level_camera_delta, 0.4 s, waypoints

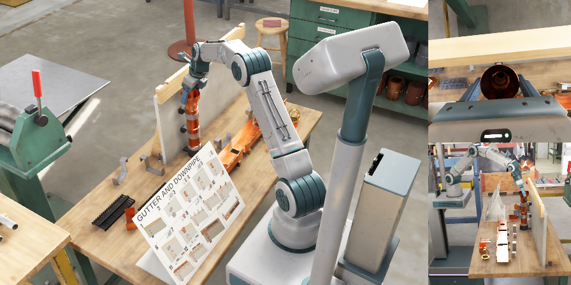R -131 908 1399, -30 94 18, 53 0 85, 78. Base. Camera 1211, -2 64 77, 100 4 0

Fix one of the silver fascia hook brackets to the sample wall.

R502492498500500500513
